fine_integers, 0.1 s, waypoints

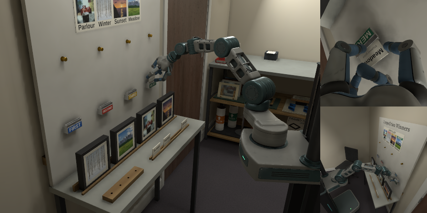R 614 -576 300, 67 -30 -68, 62 -28 73, 0, tips 0 -37 158, 45 0 159, 0 -24 98, -45 0 159. Camera 447 1151 809, 6 -92 -38, -100 -7 1
61439,-57570,29959,20073,12947,5648,0,0,-3687,15771,4519,0,15902,0,-2372,9837,-4484,0,15947

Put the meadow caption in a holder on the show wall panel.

61410,-57603,29703,20046,12989,5669,0,0,-3729,15730,3109,0,15619,0,-2353,9909,-3028,0,15610
